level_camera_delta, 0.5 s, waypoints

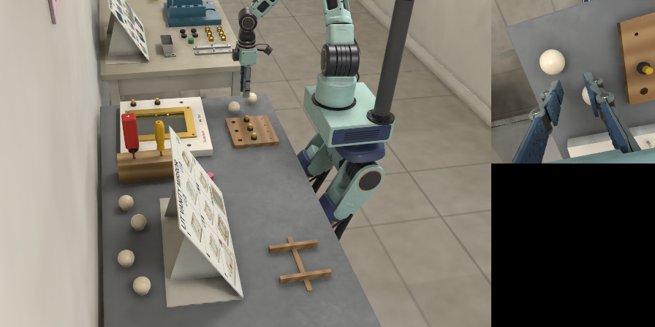R 33 1030 1869, 0 100 0, 21 0 -98, 36. Base. Camera 1109, 2 59 80, 100 -3 0

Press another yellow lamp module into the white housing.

R500500499500500500500 B507552500
